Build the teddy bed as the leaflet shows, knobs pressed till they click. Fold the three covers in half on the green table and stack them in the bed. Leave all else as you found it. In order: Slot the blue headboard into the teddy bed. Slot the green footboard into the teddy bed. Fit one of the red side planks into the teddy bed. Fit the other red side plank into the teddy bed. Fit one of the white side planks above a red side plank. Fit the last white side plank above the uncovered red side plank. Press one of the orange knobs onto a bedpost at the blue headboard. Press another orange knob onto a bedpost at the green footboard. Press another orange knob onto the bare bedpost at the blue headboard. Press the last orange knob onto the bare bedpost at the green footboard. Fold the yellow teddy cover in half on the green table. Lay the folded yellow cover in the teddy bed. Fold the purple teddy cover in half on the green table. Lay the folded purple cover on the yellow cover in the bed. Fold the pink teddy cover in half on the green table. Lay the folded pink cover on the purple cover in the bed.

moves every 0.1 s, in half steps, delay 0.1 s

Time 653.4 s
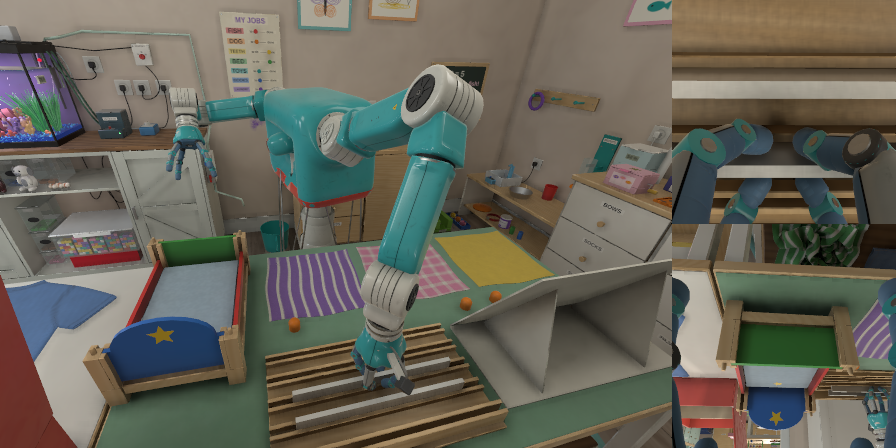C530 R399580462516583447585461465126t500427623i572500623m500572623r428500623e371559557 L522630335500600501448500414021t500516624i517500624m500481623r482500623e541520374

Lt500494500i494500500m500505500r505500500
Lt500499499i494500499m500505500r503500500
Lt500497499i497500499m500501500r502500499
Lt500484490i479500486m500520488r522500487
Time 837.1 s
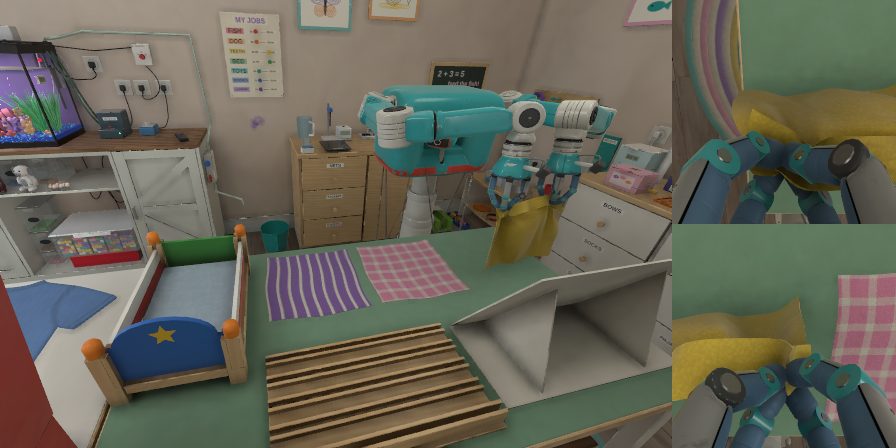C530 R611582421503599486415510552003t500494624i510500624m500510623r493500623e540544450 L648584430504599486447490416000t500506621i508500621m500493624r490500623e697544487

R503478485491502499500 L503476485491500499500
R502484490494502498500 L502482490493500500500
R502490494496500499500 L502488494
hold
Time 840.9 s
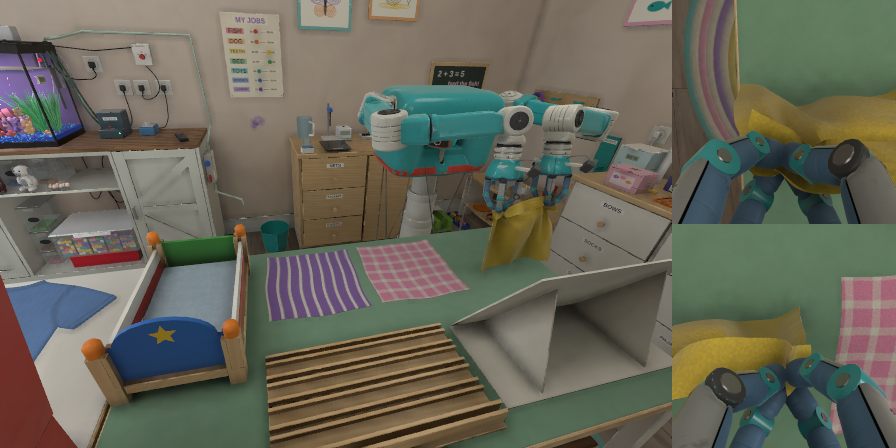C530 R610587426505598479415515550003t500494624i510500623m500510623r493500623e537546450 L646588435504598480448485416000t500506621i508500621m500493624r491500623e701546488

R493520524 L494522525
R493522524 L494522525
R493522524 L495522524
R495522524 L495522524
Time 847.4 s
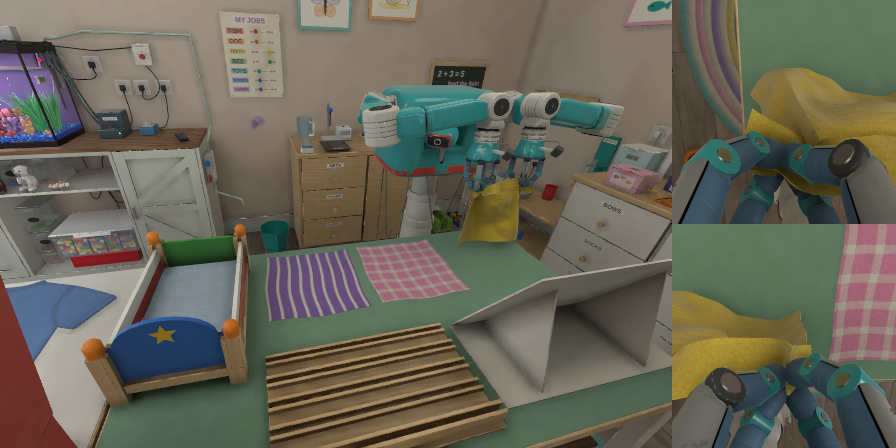C530 R604581450503599488415509551003t500494624i510500623m500510623r493500623e531543450 L641583458503599488448491415000t500506621i508500621m500493624r491500622e705543491

R488488541508500503500e497486500 L490488542508500503500e505468503
R488490548509500501500 L489490546508498503500e504474505
R488492552509500501500 L488492552509500501500
R486492554506500502500 L486492554509500501500
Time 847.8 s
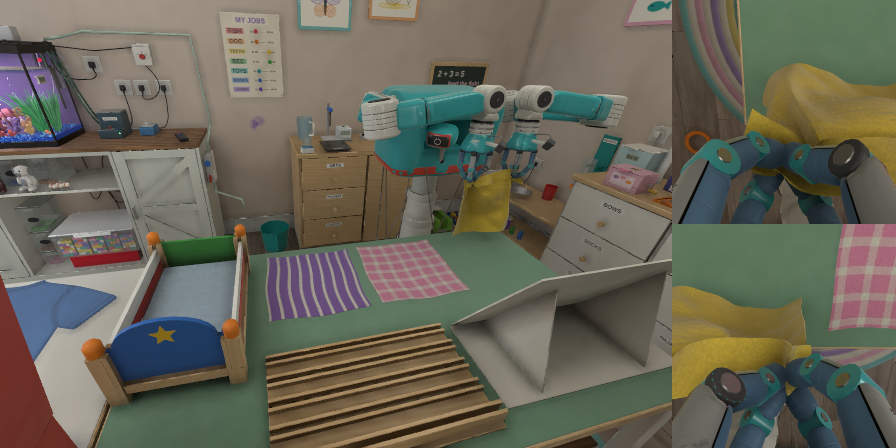C530 R601578461501600494415504552003t500494624i510500623m500510623r494500623e530539450 L638579469501600494448496415000t500506621i508500621m500493624r491500622e706537491

R486496554508500503500e495470504 L486496554508500503500
R488498552509502501500 L486498554508500503500
R488502552 L488504555
R486508554 L486510554
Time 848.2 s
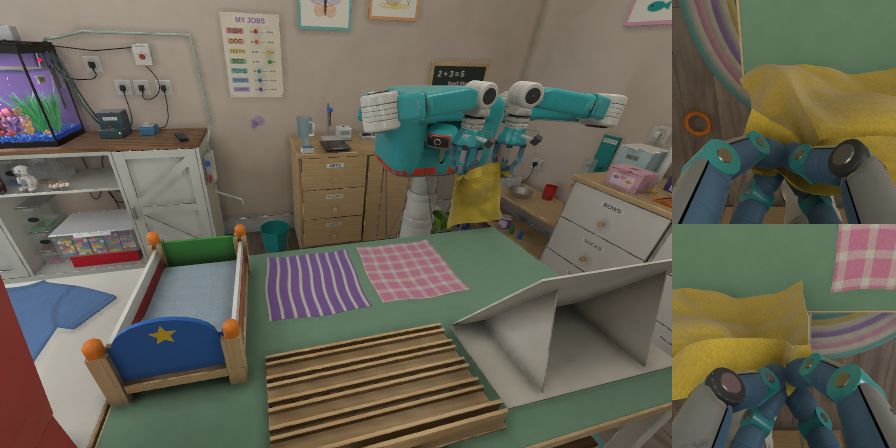C530 R599577471500600499415501553003t500494624i510500623m500510623r494500623e530535451 L635579480500600499448499415000t500506621i508500621m500493624r491500622e706537491

R488518555 L488520552
R489528554 L488528552
R489534544 L489534544
R493538531 L493538531
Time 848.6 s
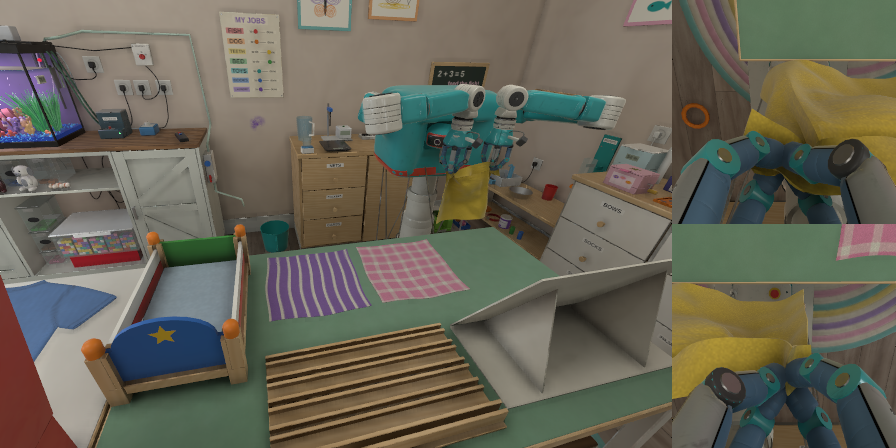C530 R596582482500600499415501553003t500494624i510500623m500510623r494500623e531536450 L633583491500600499448499415000t500506621i508500621m500493624r491500622e704538491

R496542517 L496542517
R498542506 L500542507502500501500
R499528502 L499526502
L499510502
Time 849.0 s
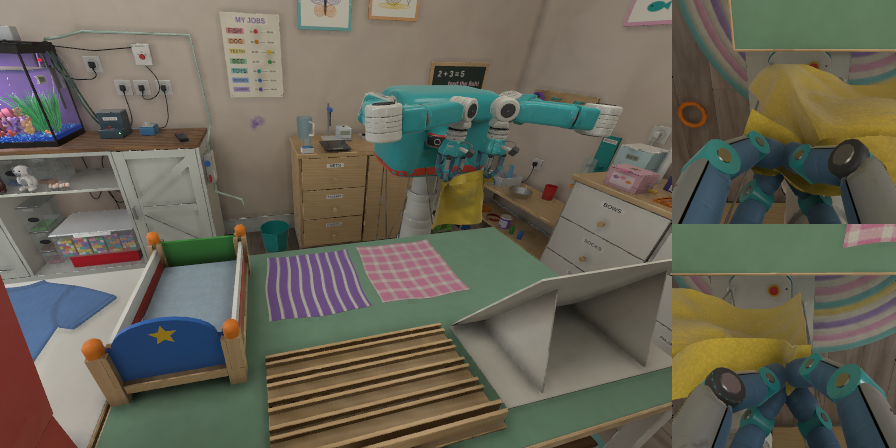C530 R596590485500600499415501553003t500494624i510500623m500510623r494500623e532542450 L632592494500600500448499415000t500506621i508500621m500493624r491500622e704544490

hold
Lr542500448
hold
hold
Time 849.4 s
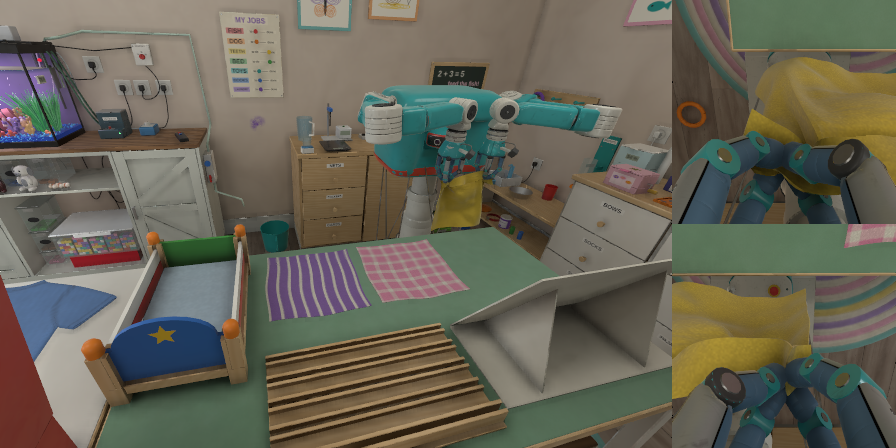C530 R596591485500600499415501553003t500494624i510500623m500510623r494500623e532542450 L632592494500600500448499415000t500506621i508500621m500493624r491500622e704544490

hold
hold
hold
hold
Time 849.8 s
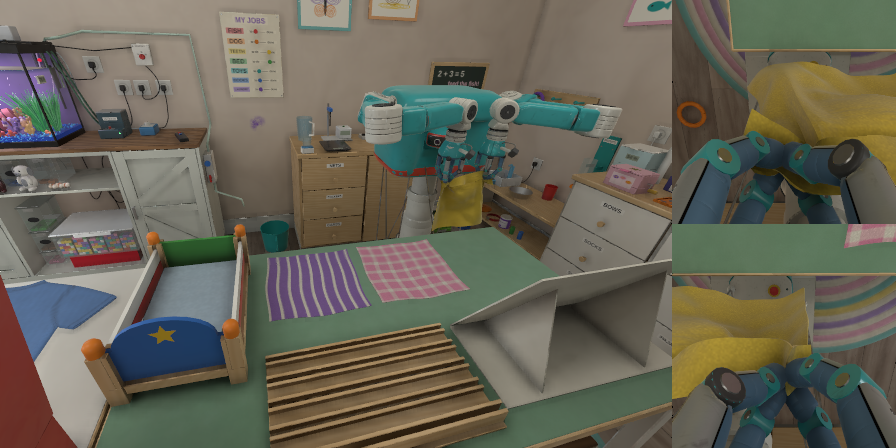C530 R596591485500600499415501553003t500494624i510500623m500510623r494500623e532542450 L632592494500600500448499415000t500506621i508500621m500493624r491500622e704544490

hold
hold
hold
hold
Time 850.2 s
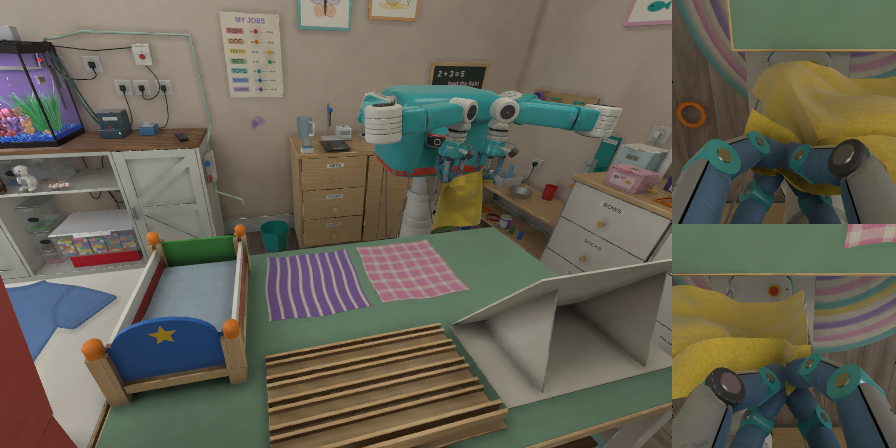C530 R596590485500600499415501553003t500494624i510500623m500510623r494500623e532542450 L632592494500600500448499415000t500506621i508500621m500493624r491500622e704544490

R499526502 L500526500
R499550502 L500548500
R499556502 L500556500
R500552500 L500554500
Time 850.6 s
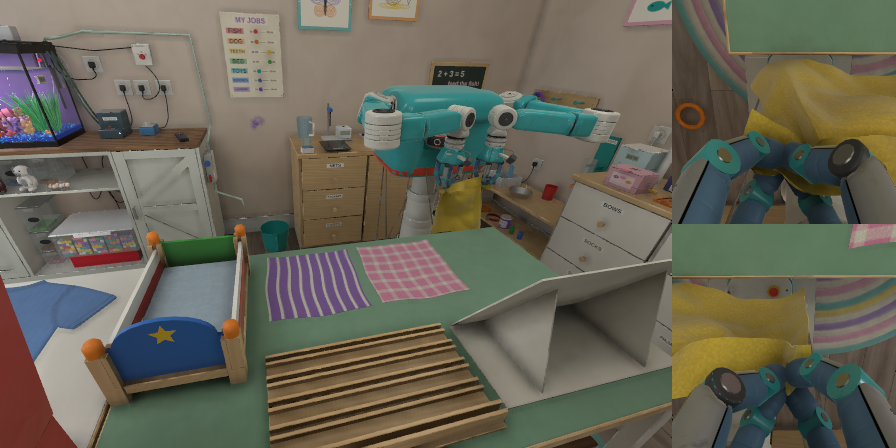C530 R596597485500600499415501553003t500494624i510500623m500510623r494500623e532545450 L632598494500600500448500414000t500506621i508500621m500493624r491500622e704548490

R502550494 L502550494
R504548483 L504548483
R505546472 L507544473
R507544466 L510542465
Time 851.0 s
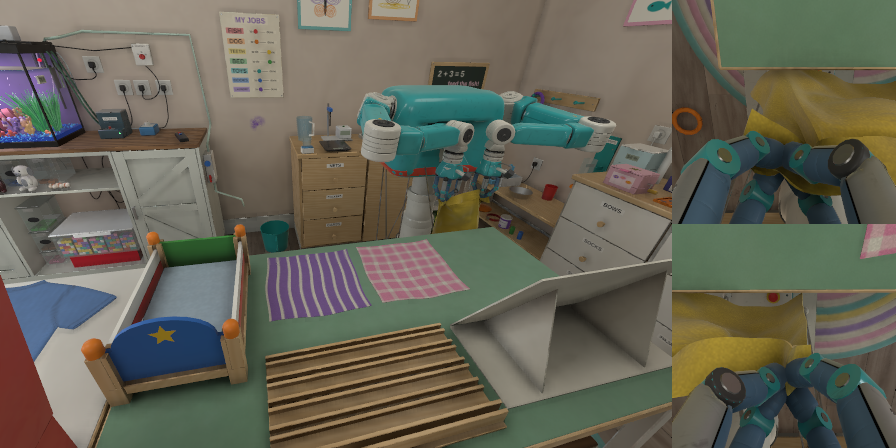C530 R596608482500600499415501553003t500494624i510500623m500510623r494500623e531553450 L633609491500600500448500415000t500506621i508500621m500493624r491500622e705555491

R509538463500500500500 L509538463
R509534463 L509534463
R509530463 L509528463
R509526460 L510524461
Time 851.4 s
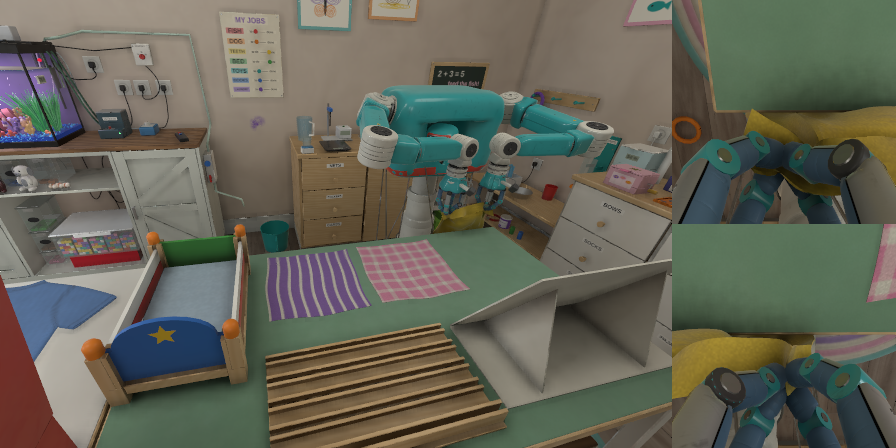C530 R598616474500600499415500553003t500494624i510500623m500510623r494500623e530557451 L635617483500600500448500415000t500506621i508500621m500493624r491500622e706559492

R508524457 L510524458
R510522455 L511522456
R512520455 L511520454
R511518454 L512518452
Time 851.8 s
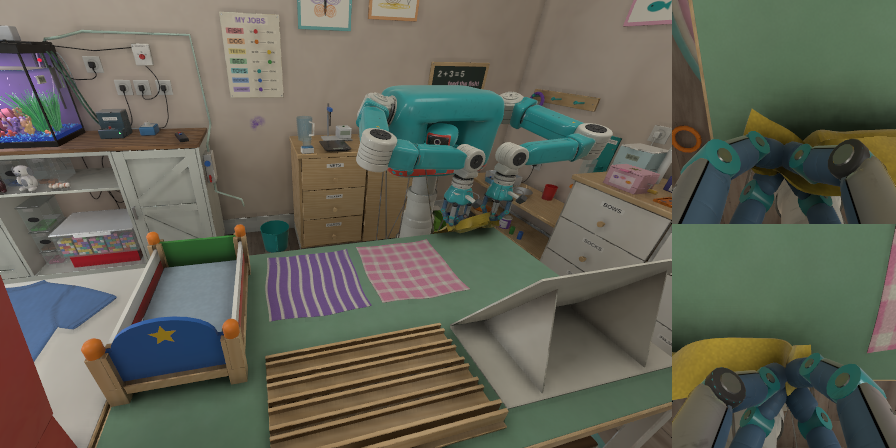C530 R601620464500600500415500553003t500494624i510500623m500510623r494500623e529559451 L637622473500600500448500415000t500506621i508500621m500493624r491500622e706561493

R511518454 L512516452
R512516452 L512516452
R512516452 L512514452
R512514452 L512512452
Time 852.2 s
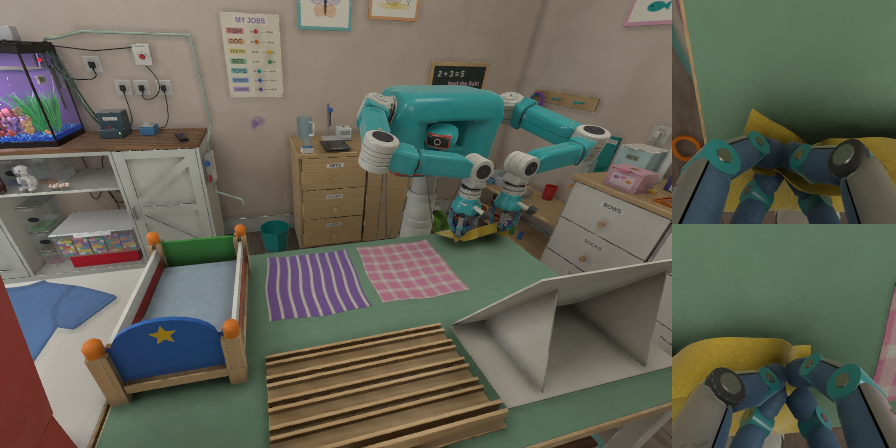C530 R603624453500600500415500553003t500494624i510500623m500510623r494500623e531561451 L640625462500600500448500415000t500506621i508500621m500493624r491500622e705562492

R511512454 L511510454
R512510452 L511510454
R512510452 L512510452
R512510452 L512510452
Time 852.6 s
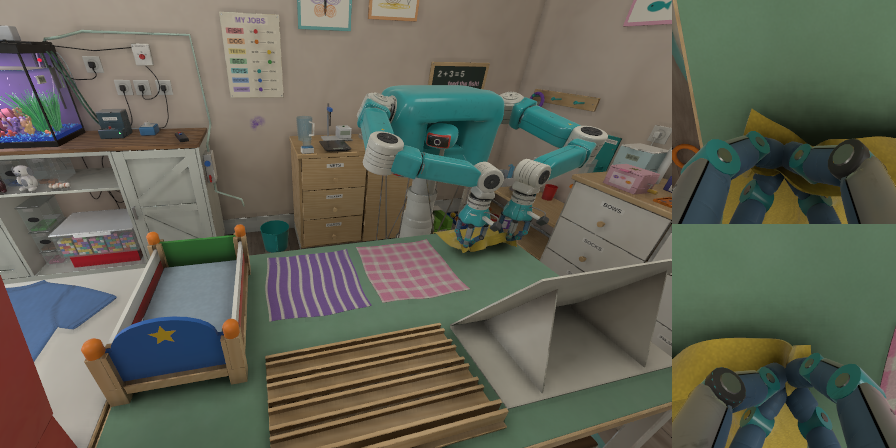C530 R606626442500600500415500553003t500494624i510500623m500510623r494500623e534562451 L642628451500600500448500414000t500506621i508500621m500493624r491500622e702562491

R510508451 L512508452
R510508451 L512508452
R511508454 L512508452
R512510452 L512508452
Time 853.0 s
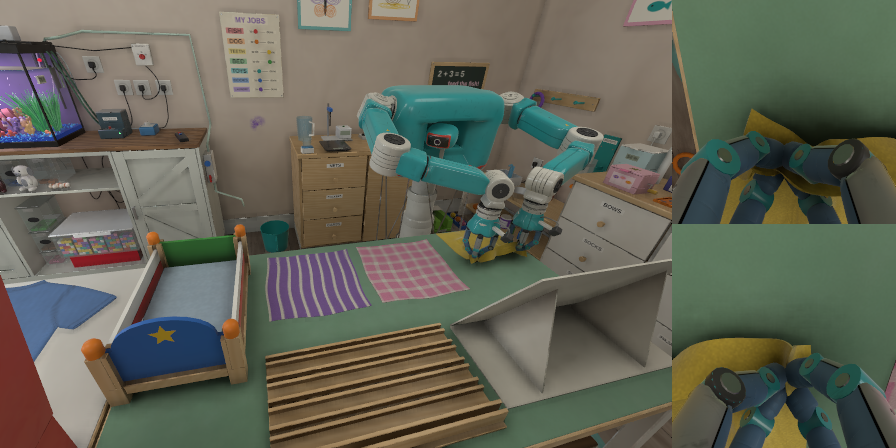C530 R609628431500600500415500553003t500494624i510500623m500510623r494500623e539562451 L645629440500600500448500415000t500506621i508500621m500493624r491500622e697563489

R512510452 L512508452
R511508454 L512508452
R508506457 L511506456
R508506464 L508506464
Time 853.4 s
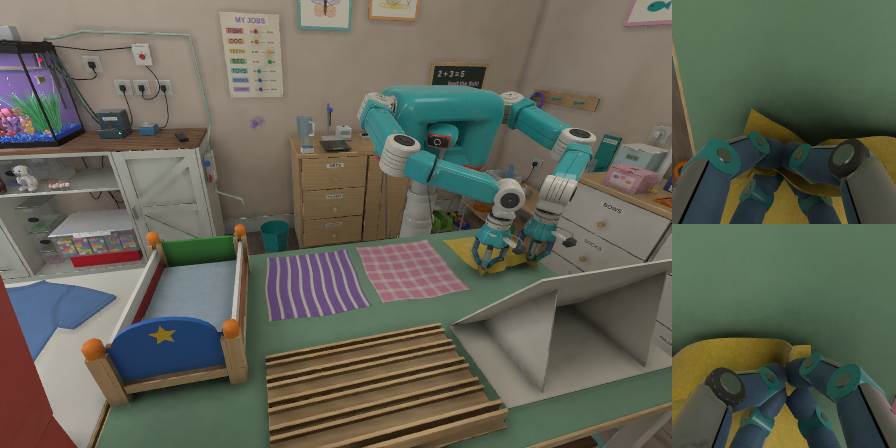C530 R611629421500600500415500553003t500494624i510500623m500510623r494500623e546563452 L648631429500600500448500415000t500506621i508500621m500493624r491500622e690564487

R507506473 L507504473
R504504481 L505502482
R501502491
hold
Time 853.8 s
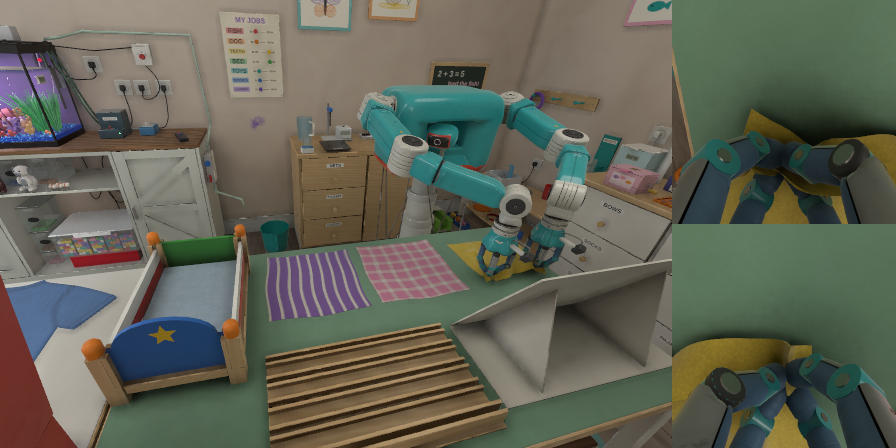C530 R613630415500600500415500553003t500494624i510500623m500510623r494500623e551564453 L649632424500600500448500415000t500506621i508500621m500493624r491500622e684564486

hold
hold
R500506500499498502500 L500506500
R498512499 L501512498
R498514499 L502514501
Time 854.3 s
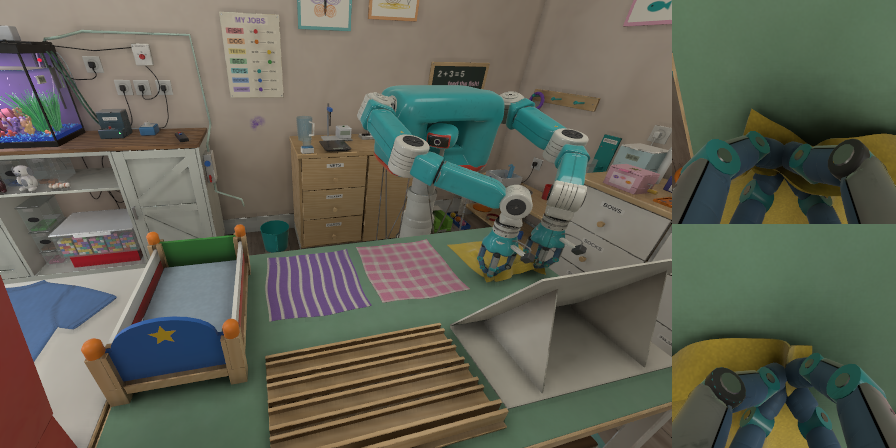C530 R613631415500600499414500552003t500494623i510500623m500510623r494500623e552564453 L649632423500600500448500415000t500506621i508500621m500493624r491500622e683564486

R498512499 L502512501498500499500
R499508502 L500508500
hold
hold
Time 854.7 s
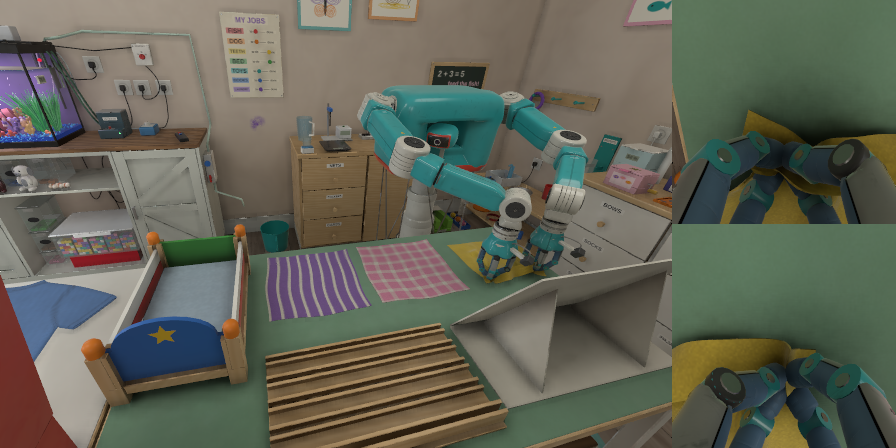C530 R613633415500600499414500552003t500494623i510500623m500510623r494500623e553565453 L649634423500600499448499415000t500506621i508500621m500493624r491500622e683565486

L500502503
hold
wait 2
L500504500
hold
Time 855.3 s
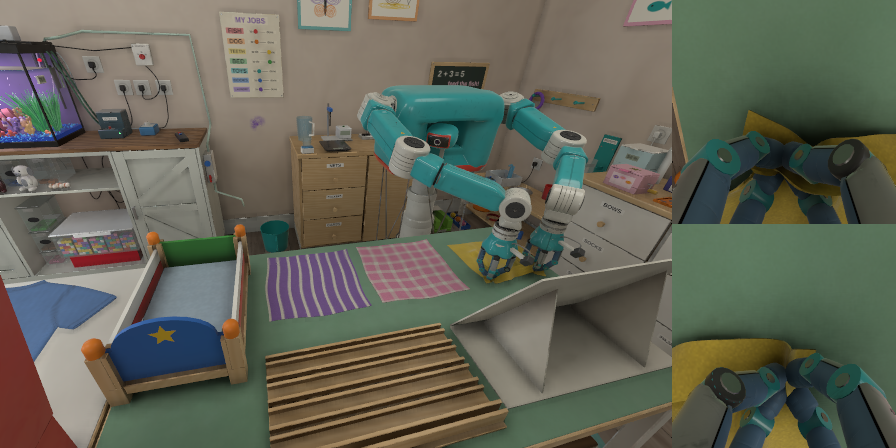C530 R613633415500600499414500552003t500494623i510500623m500510623r494500623e553565453 L649634423500600499448499415000t500506621i508500621m500493624r491500622e683565486

L500504503
L500504503
R497504500t500536464i456500446m500456447r541500447 Lt500469470i460500452m500543443r542500449
R496504499t500524479i465500466m500466467r531500467 L500502500t500481483i471500472m500534465r532500469
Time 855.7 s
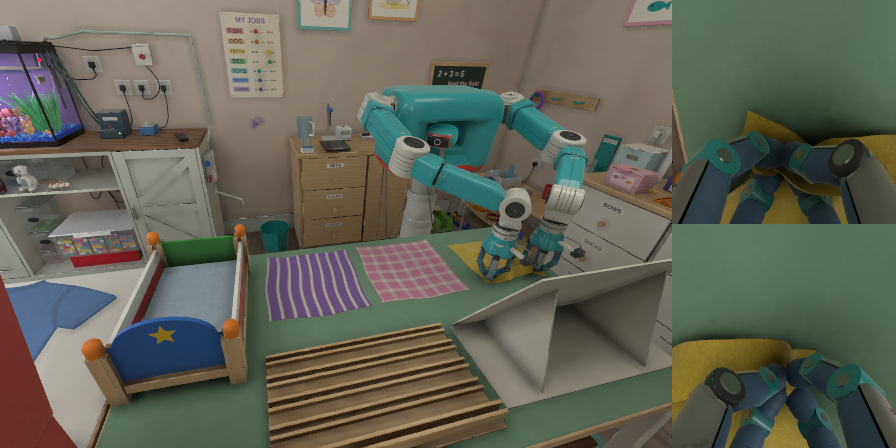C530 R613633415500600499414500552003t500494623i510500623m500510623r494500623e553565453 L649635423500600499448499415000t500506621i508500621m500493624r491500622e683565486

R495504497t500500494i491500490m500492490r505500491 L502500497t500507498i498500494m500508489r505500492
R493504495t500472500i526500500m500527500r470500500 L504500498t500529502i531500502m500475499r471500501
R495502494t500464500i534500500m500534500r463500500 L504500498t500536503i536500503m500463500r465500501
R496500495t500463501i537500501m500537501r460500502 L502500497t500534502i539500502m500459500r464500502
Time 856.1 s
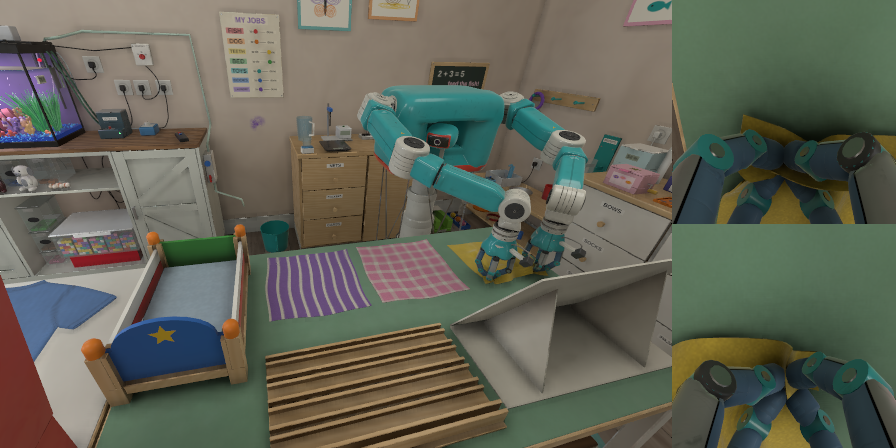C530 R612633414500600499414500552009t500489621i512500621m500512620r491500620e553565453 L650634423500600499448500415009t500513620i511500619m500491621r488500620e682565486

R498500496t500483499i519500500m500519500r480500500 L501500496t500515500i518500500m500478500r483500500
R497500498t500496500i506500500m500506500r494500500 L502500497t500503500i505500500m500493500r495500500
R497500498t500502501i499500501m500499501r501500501 L502500497i498500501m500501501
R496502495 L502502497m500502501
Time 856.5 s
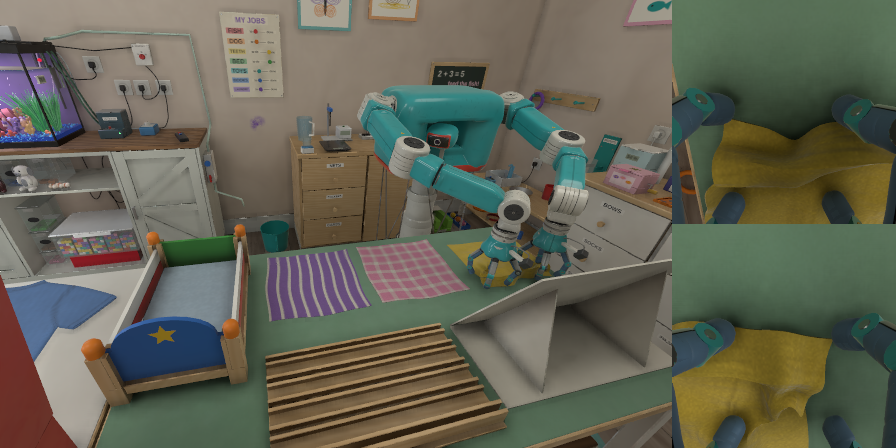C530 R611633412500600499415500552075t500456622i544500623m500544622r456500622e553565453 L650634422500600499448500415074t500544623i544500622m500456622r457500623e681565486

R496504495 L501504498r501500500
R496506495t500501500i499500500m500499500r501500500 L501504498i499500500
R495506497 L502504497
R497504498 L502504497
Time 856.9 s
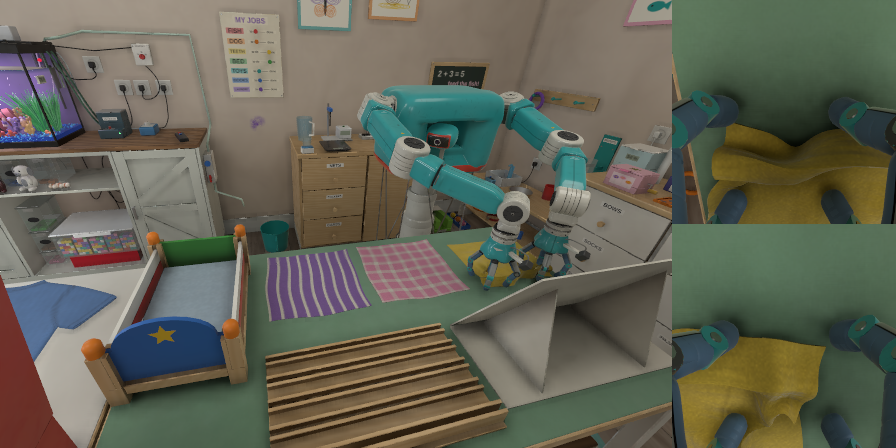C530 R610633411500600499415500552071t500458623i542500624m500542623r458500623e553565454 L651635421500600499448500415071t500542623i542500623m500458623r458500623e680565485

R496504495 L502504497
R496504495 L504504498
R495504497 L502504497
R495504497 L502504497
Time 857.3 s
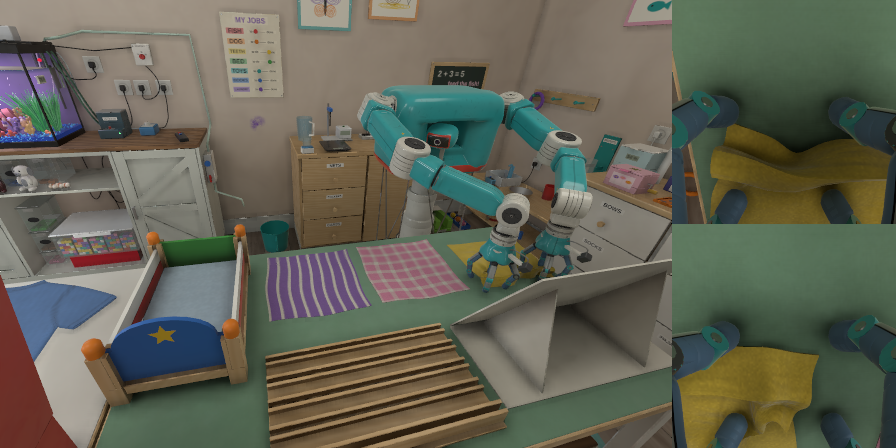C530 R609634410500600499414500552071t500458623i542500623m500542623r458500623e553565454 L652635420500600499448500415071t500542623i542500623m500458623r458500623e679566485

R493504495 L502504497
R496504495 L502504497
R496504495r502500500 L502504497
R496504495 L503504495
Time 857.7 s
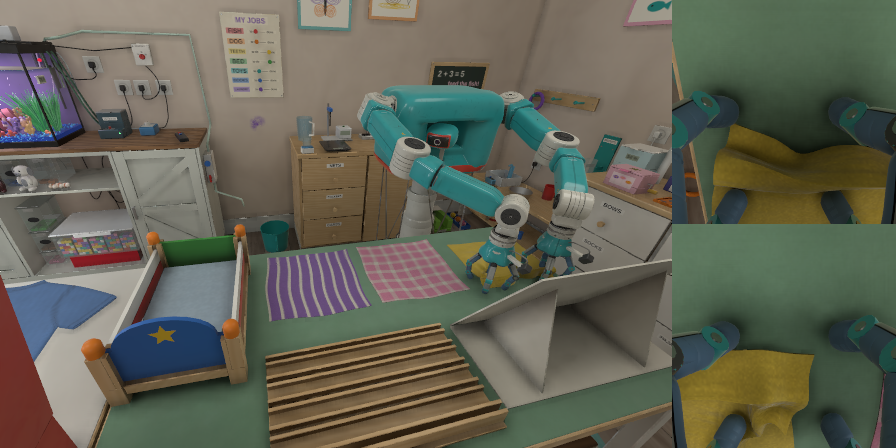C530 R609634409500600500414500552071t500458623i542500623m500542623r457500623e554565454 L652636419500600500448500415071t500542623i542500623m500458623r458500623e677566485

R495504494r503500500 L503504495m500501500
R495504494 L503504495
R496504495r504500500
R497504498 L504504498
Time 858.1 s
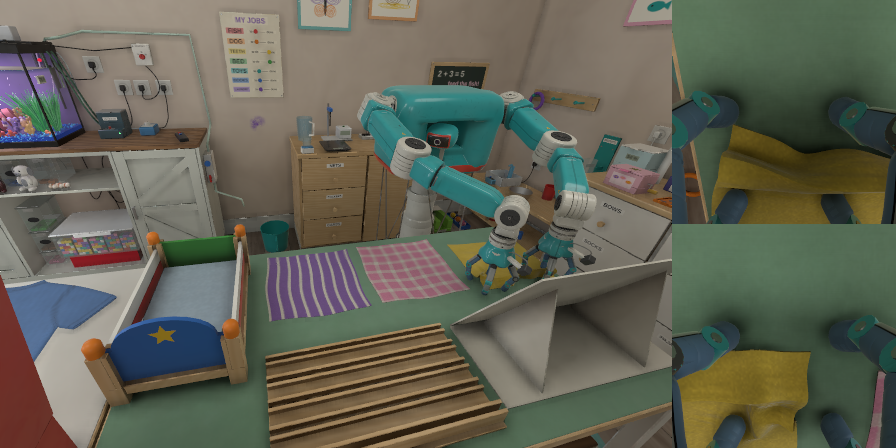C530 R608634408500600500414500552070t500458623i542500623m500542623r456500623e554566454 L653636418500600500448500414070t500542623i542500623m500459623r458500623e675566485

Rr505500501 Lm500500501
Lm500499501r501500500
Rr506500500
hold
Rr506500500 Lm500498501
Rr506500500 L502504501
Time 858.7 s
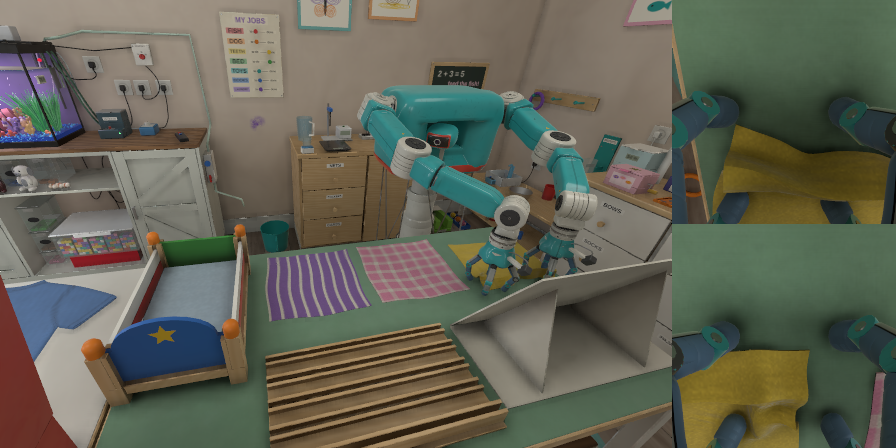C530 R608634407500600500414500552070t500458623i542500623m500542623r457500623e554565454 L653636418500600500448500414069t500542623i542500623m500460623r458500623e674566485

R495500504 L499500504
R494496508r506500500 L499496509m500497500
R495486514 L498488513m500497500
R497476518r499500500 L498478516m500499500
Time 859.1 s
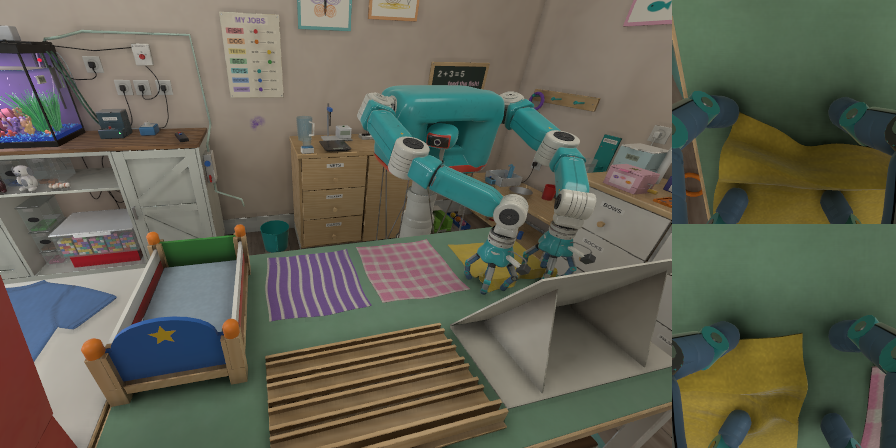C530 R607633408500600500414500552070t500458623i542500623m500542623r462500623e552565453 L653635419500600500448500415071t500542623i542500623m500458624r458500623e677565485

R498470516r497500500 L498470516
R500464514t500504500i496500500m500496500r505500500 L498466516t500496500i496500500m500504500r504500500
R500462514t500512500i488500500m500488500 L497464515t500488500i488500500m500512499r512500500
R498464516t500512500i488500500m500488500 L498464516t500488500i488500500m500512499r512500500
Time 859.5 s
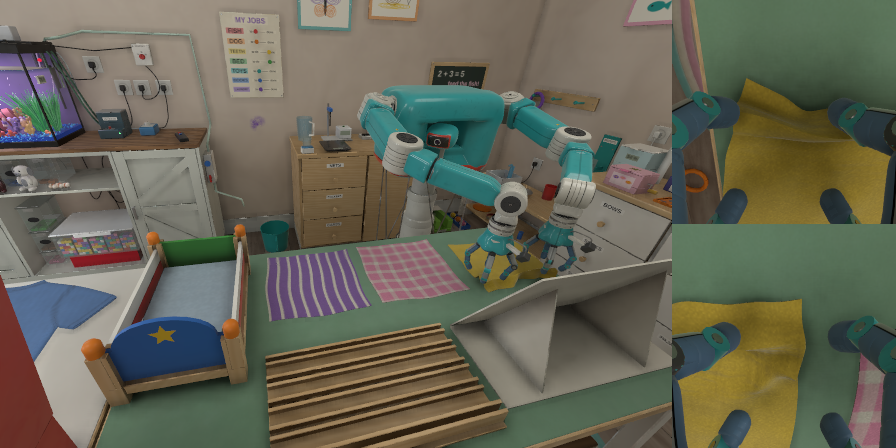C530 R607626411500600499414500552067t500460623i540500623m500541623r463500623e547562452 L653628422500600499448499415068t500540623i541500623m500459624r460500623e685562485

R499466519t500505500i494500500m500493500r506500500 L500466517t500496499i494500499m500506499r506500499
R502466521t500504500i495500500m500495500r505500500 L500466517t500483494i475500491m500525491r525500491
R503468524t500508497i488500496m500488496r513500496 L501466520t500498500i497500500m500503500r502500500
R502470526t500502500i497500500m500497500r502500500 L502468521t500485495i479500492m500520492r520500492
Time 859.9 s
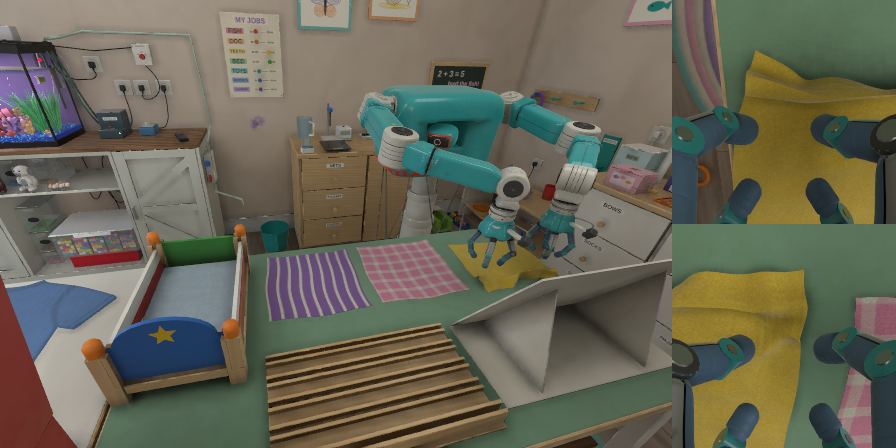C530 R607618415500600499414500552047t500470623i531500623m500531623r470500623e544557451 L652620425500600499448499415035t500525621i523500620m500477620r477500620e691558486

R502474526t500509497i487500496m500488496r513500496 L503472520t500506503i508500504m500492504r492500504
R501478523t500497501i504500501m500504501r496500501 L502476518t500505502
R501484520i504500501m500504501 L502482514i512500504
R500490514t500495502 L500488510
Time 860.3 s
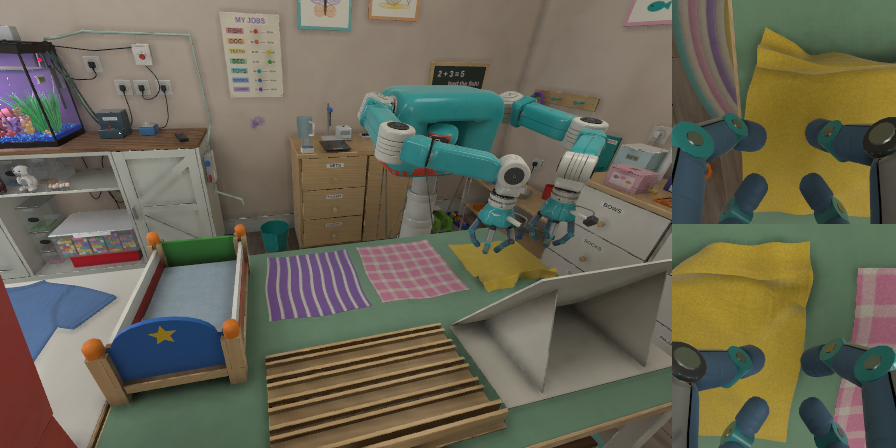C530 R607613420500600499414500552036t500475622i523500622m500524621r477500622e541554450 L653614429500600499448499415039t500527622i525500623m500475622r475500622e696554487

R500496507 L501494506
Rr499500501
Lr499500500
hold
R500502503
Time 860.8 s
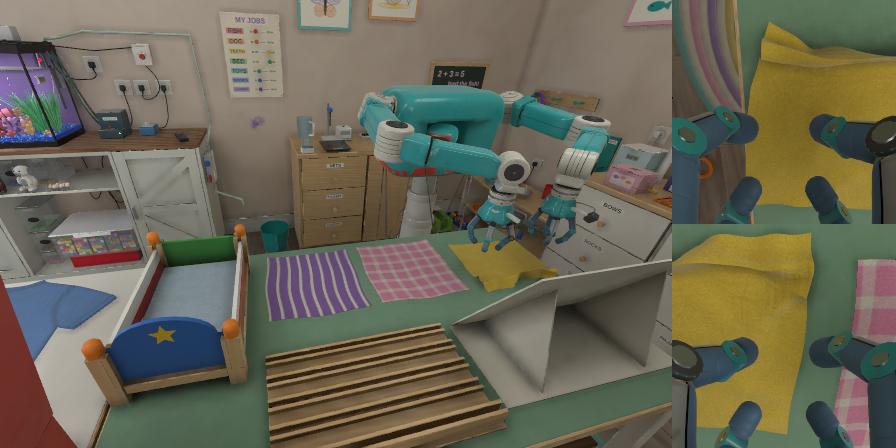C530 R607612422500600499414500552044t500471623i528500623m500528623r471500623e540553450 L653613430500600499448499415044t500529623i529500623m500471623r472500623e697553488

R498508506500502500500 L501508506500502500500
R498516510 L504516508
R495524514502504501500 L508526513503504500500
R493532517502506501500 L510532514503506500500
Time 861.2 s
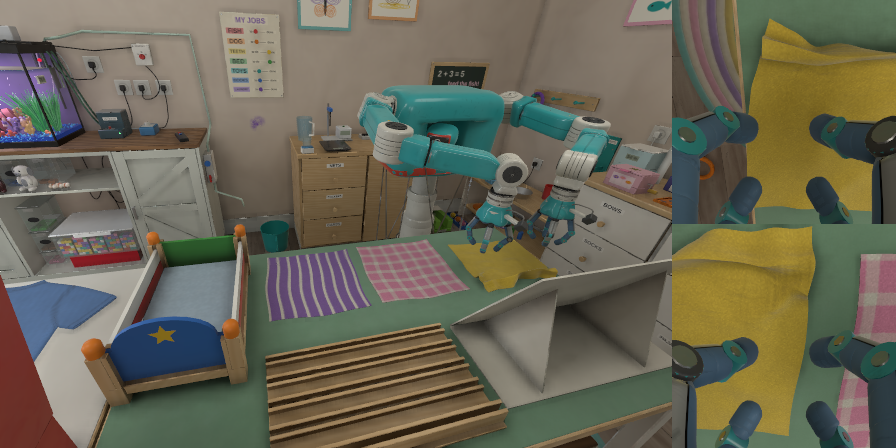C530 R607614423499600499415500553044t500471623i528500623m500528623r471500623e540554450 L654615431500600500447500415044t500529623i529500623m500471623r471500623e698554488

R493540517500508500500 L510540514500508500500
R494546515501508498500 L510546514500508500500
R496548512501506498500 L507550510500506500500
R497548508500506500500 L504548505500506500500
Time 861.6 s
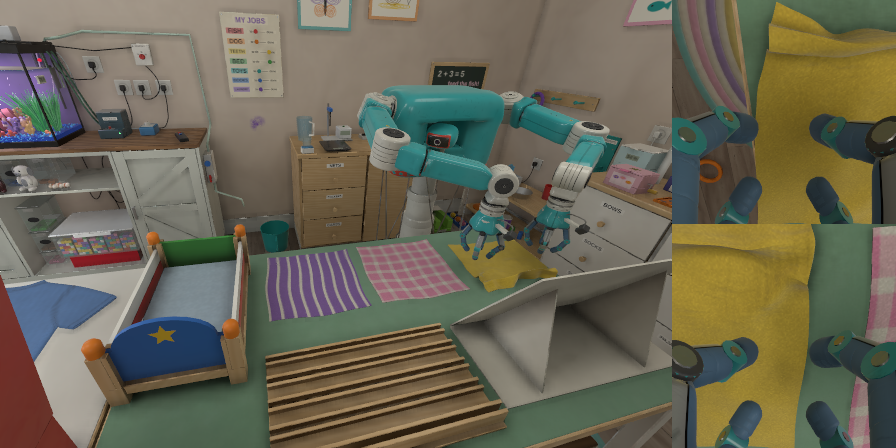C530 R606623426500600501418499558044t500471623i528500623m500528623r471500623e538558450 L656624434500600501442501418044t500529623i529500623m500471623r471500623e700558489

R498544503 L500544503
R499538502 L499538502
R499528502 L499530502
R499520502 L499522502
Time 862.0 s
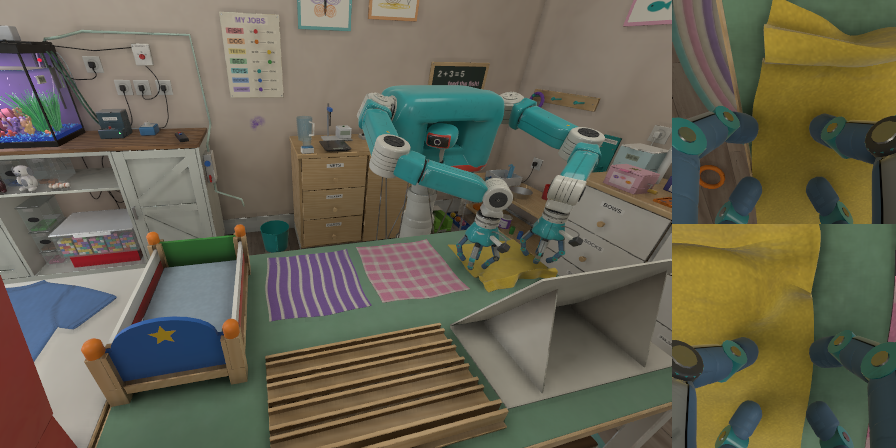C530 R605632426500600501420499559044t500471623i528500623m500528623r471500623e539563451 L656633434500600501441501420044t500529623i529500623m500471623r471500623e699563490

R500512503
hold
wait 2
R500502500 L502502501
R500504500 L502506501
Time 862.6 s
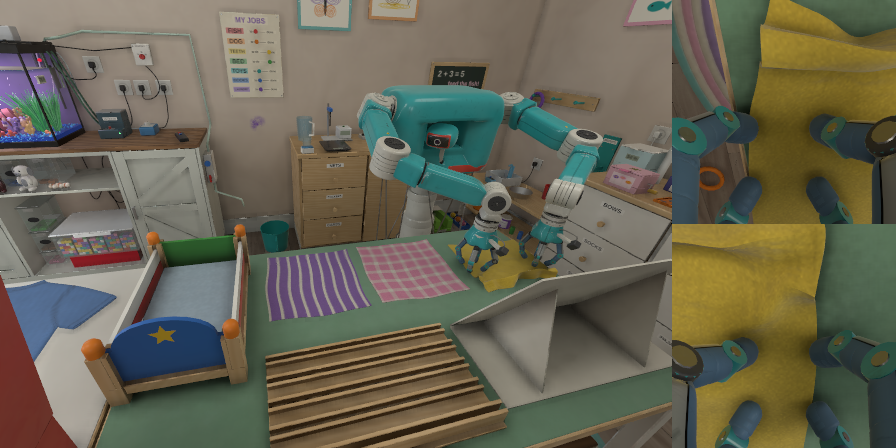C530 R605634427500600501419499559044t500471623i528500623m500528623r471500623e539565452 L656635434500600501441501420044t500529623i529500623m500471623r471500623e699565490

R499506502 L500508503
R499506502 L499506502
R499506502 L499506502
R499508502 L499508502
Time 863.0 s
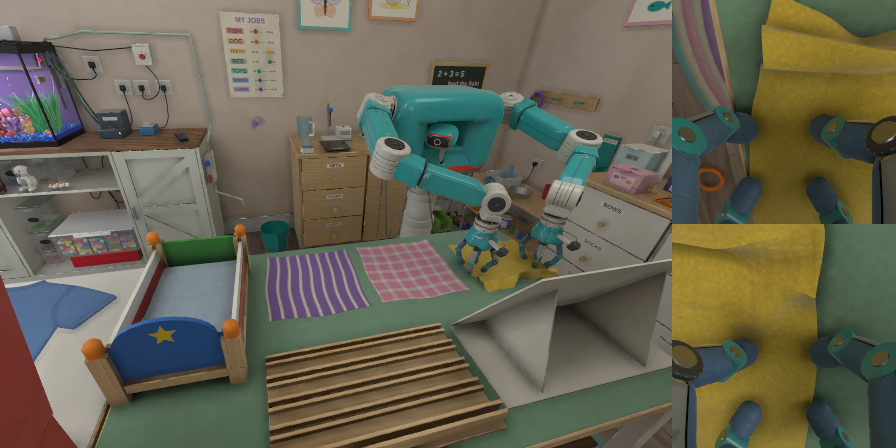C530 R605634426500600501419499559044t500471623i528500623m500528623r471500623e539565452 L656636434500600501441501420044t500529623i529500623m500471623r471500623e698565490

L499510502
hold
L499508502
hold
Rr499500500
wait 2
Rt500505500i496500500m500496500r505500500 Lt500496500i496500500m500505500r505500500
hold
R500506503t500505500i496500500 Lt500496500i496500500
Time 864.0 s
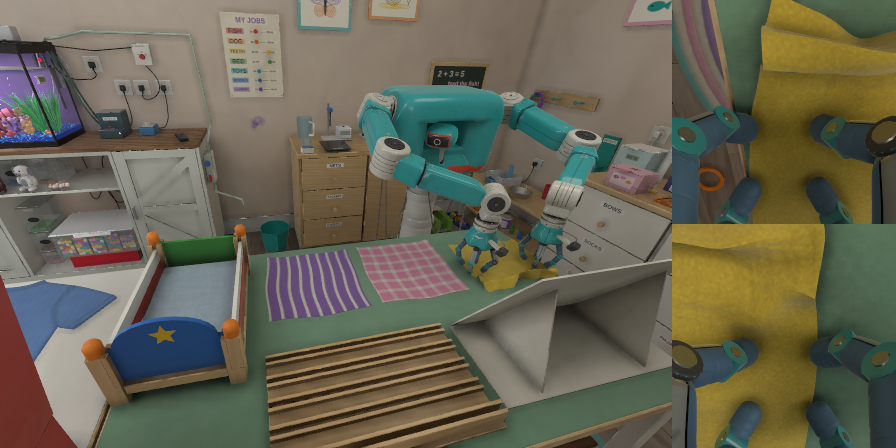C530 R605634426500600500420500559043t500472623i528500623m500528623r472500623e539565452 L656636434500600501441501419043t500528623i528500623m500472623r472500623e698566490

Rt500505500i496500500m500496500r505500500 Lt500495500i496500500m500504500r505500500
Rt500505500i496500500m500496500r505500500 L499506502i496500500m500504500
R497508500t500505500i496500500m500496500r505500500 Lt500495500i496500500m500504500r505500500
R497508500t500505500i496500501m500496501r505500500 L499508502t500495500i496500500m500504500r505500500
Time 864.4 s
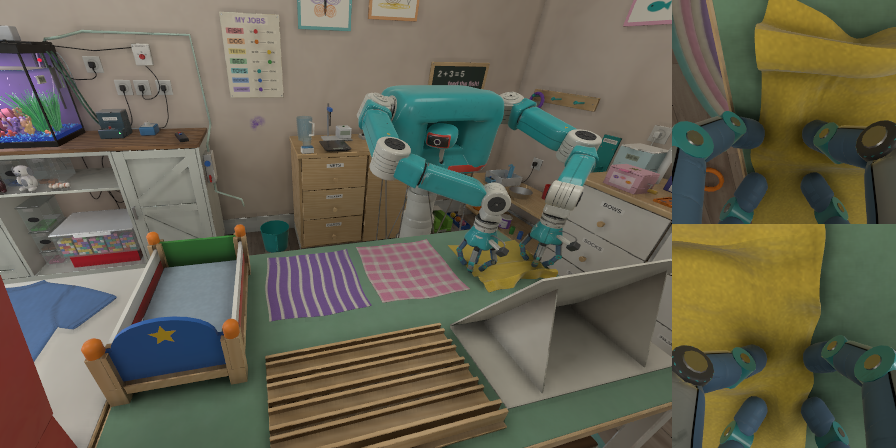C530 R606634427500600500419500559032t500478623i523500623m500523623r477500623e539565452 L656636434500600501441501420033t500523623i524500623m500477623r477500623e698566490

Rt500505500i496500501m500496501r506500500 Lt500495500i496500500m500504500r505500500
Rt500506500i496500500m500495500 Lt500495500i496500500m500504500r505500500
R496508499t500506500i495500500m500494500r507500500 Lt500495500i496500500m500504500r506500500
R496508499t500506499i495500500m500494499r502500499 L503508502t500495500i496500500m500504500
